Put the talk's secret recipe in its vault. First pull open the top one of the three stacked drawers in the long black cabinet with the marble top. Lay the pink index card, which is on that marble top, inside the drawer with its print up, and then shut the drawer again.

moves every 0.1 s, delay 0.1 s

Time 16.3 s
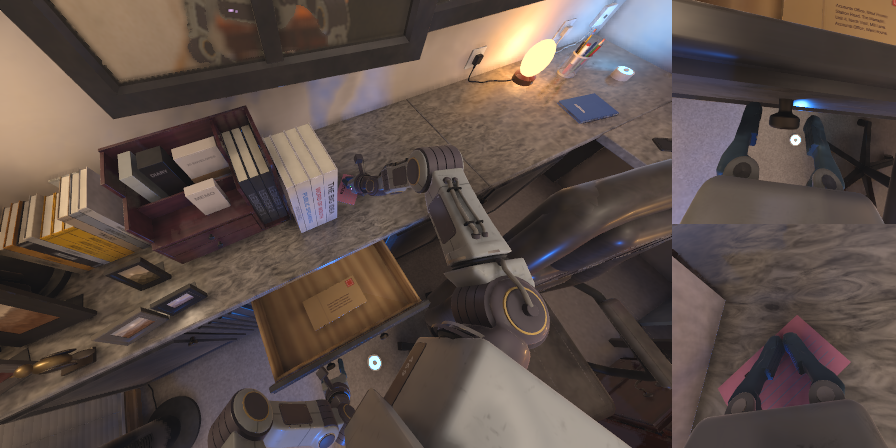C564 R510675382449563559576500565000e549587322 L497716227481581556595500532048e459629213 E449564

L499500500
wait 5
L499500498
hold
hold
hold
R500506499 L502493493499500499500
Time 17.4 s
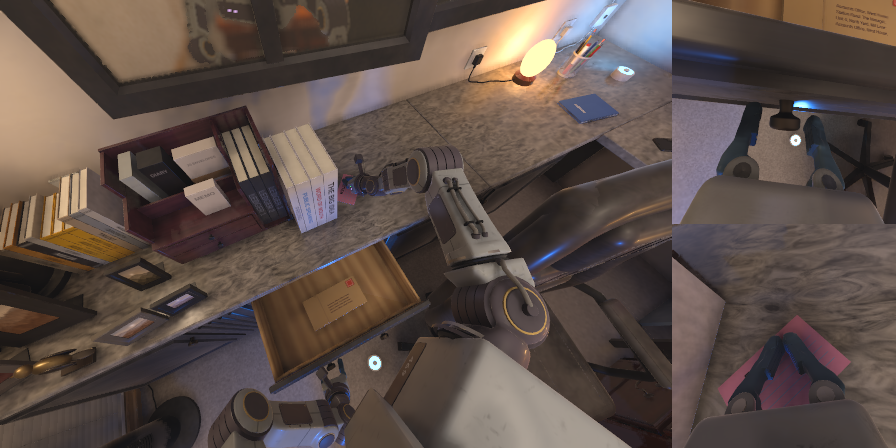C564 R510675382449562559576500565000e549587321 L497716227481581556595500532048e459629213 E449564

R501504497 L506486488497499498500
R505504488498500499500 L512474486496498495500
R511504476497500498500e502487499 L519465489495495491500
R517504464496500497500e505482500 L525457496496493485500
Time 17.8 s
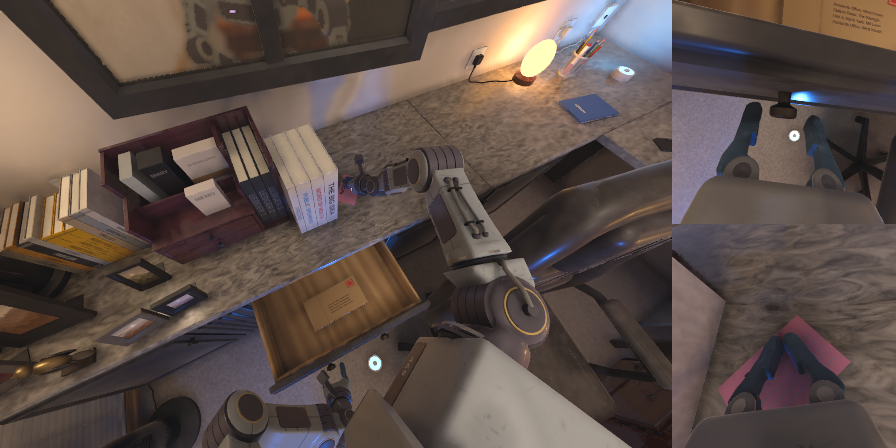C564 R511675381449562560576500565000e549587321 L499712224483583553594498533048e457628212 E449564

R522504456495500496500e504478499 L530452503496491481500
R523504454495500496500e506480499 L530450511497490479500
R523504454494500495500 L527450517499490478496
R523504454494501495500 L518455524502491478500
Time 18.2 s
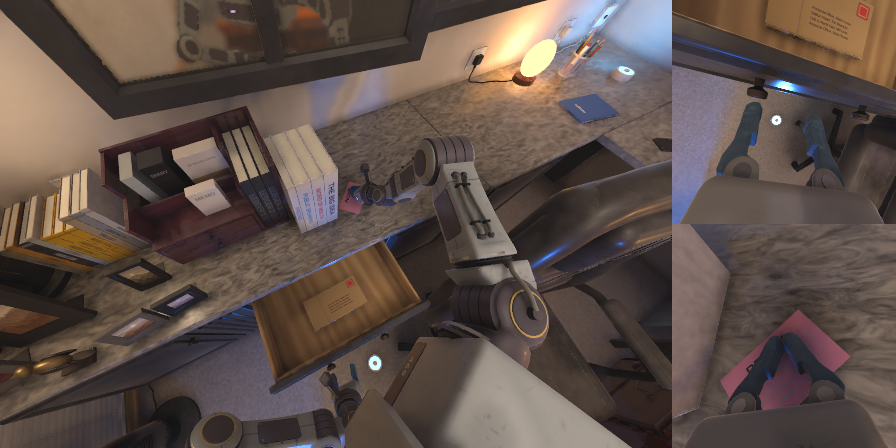C564 R516675369451566557576500565000e551581321 L507698225494588548589483542048e449628204 E449564

R522504454494501495500 L507460532505492478490e485513445
R522504453494502496500 L494467542510494479500e485505453
R522504452494502495500 L483473550513495480488e483495465
R522504453493503495500 L475476556516496481500e482485480
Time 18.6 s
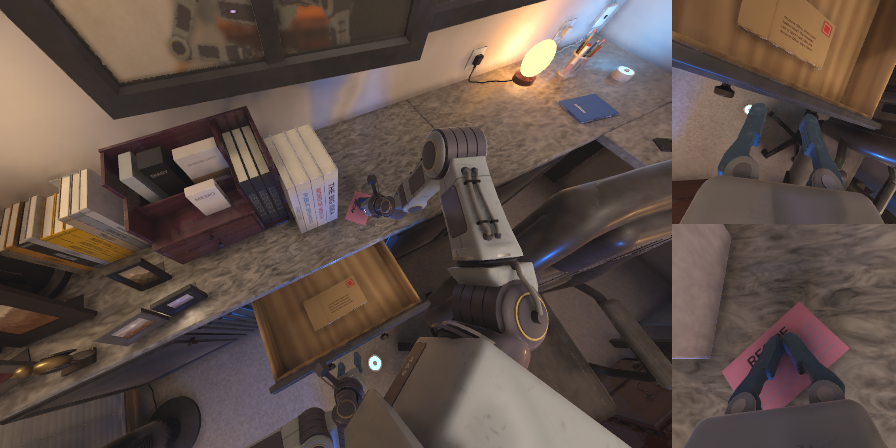C564 R523675356455570555577500564000e553576321 L510686234510585551579462548036e443633187 E449564

R521503455492502494500 L471478560517497482495e482482490
R519503455492502494500 L474481551516497484500
R515503455493500494500 L479485540513498487500
R506503457494496495500 L487490525
